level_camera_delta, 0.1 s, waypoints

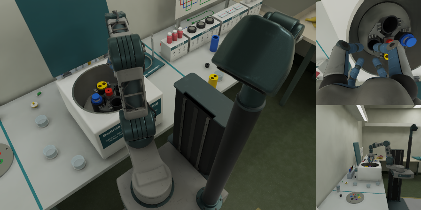R -165 786 844, 0 100 0, -96 0 28, 44, tips 0 -32 158, 31 0 157, 0 31 157, -31 0 157. Base. Camera 1053, -1 77 64, 100 1 0

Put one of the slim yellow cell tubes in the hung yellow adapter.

R500500500500500500500t500500500i500500500m500500500r500500500 B464500500
